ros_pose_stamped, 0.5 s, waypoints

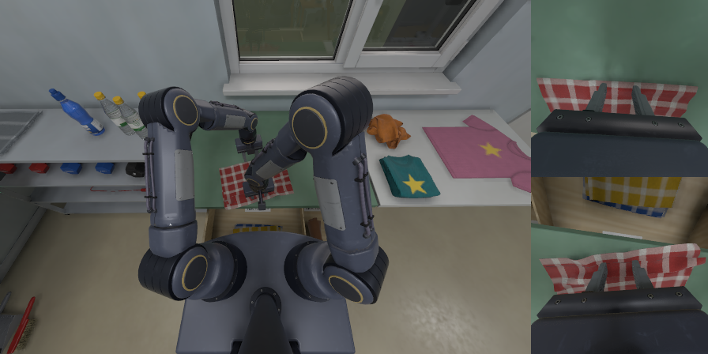R 344 29 795, 10 2 -99, -24 97 0, 44. L 536 71 793, -5 -1 -100, 24 -97 0, 44. Base. Head 0 60. Camera 40 1 1481, 50 0 -87, 0 -100 0
right_pose: {position: {x: 0.3438, y: 0.0287, z: 0.7951}, orientation: {x: -0.122, y: 0.991, z: 0.006, w: 0.053}}
right_gripper: {position: 0.0436}
left_pose: {position: {x: 0.5364, y: 0.0705, z: 0.7934}, orientation: {x: 0.992, y: 0.123, z: -0.023, w: 0.002}}
left_gripper: {position: 0.0442}
base: {forward: 0.0000, left: 0.0000, turn_left: 0.000}
head: {pan: 0.000, tilt: 1.050}

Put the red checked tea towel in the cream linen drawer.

right_pose: {position: {x: 0.3458, y: 0.0258, z: 0.7750}, orientation: {x: -0.122, y: 0.991, z: 0.006, w: 0.053}}
left_pose: {position: {x: 0.5371, y: 0.0711, z: 0.7746}, orientation: {x: 0.992, y: 0.123, z: -0.024, w: 0.002}}
base: {forward: -0.0002, left: 0.0000, turn_left: 0.000}
